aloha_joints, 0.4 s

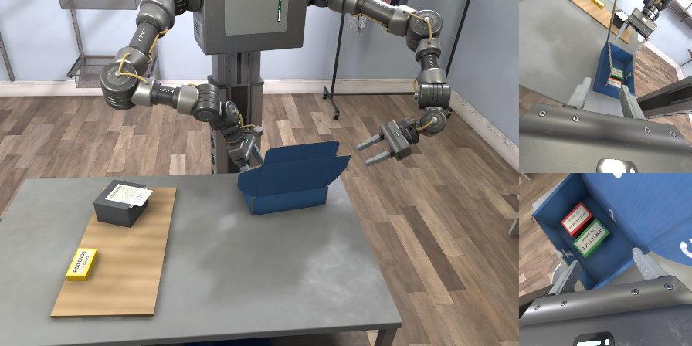R joints 59 36 -89 112 -48 -29 88, 449 -91 119, 21 46 -86, 86 -51 -6, 93. L joints 80 37 -119 65 -17 60 61, 570 209 199, -18 -85 -49, -96 5 26, 52. Torso joints 798. Base. Camera 1484 -458 876, -77 28 -57, 32 95 4
[1.393, 0.654, -2.074, 1.143, -0.300, 1.049, 1.066, 0.47, 1.022, 0.623, -1.545, 1.951, -0.840, -0.514, 1.530, 0.85, 0.798, 0.000, 0.000, 0.000]

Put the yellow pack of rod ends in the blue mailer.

[1.393, 0.654, -2.074, 1.143, -0.300, 1.049, 1.066, 0.47, 0.947, 0.952, -1.495, 2.087, -0.753, -0.584, 1.790, 0.85, 0.798, 0.000, 0.000, 0.000]
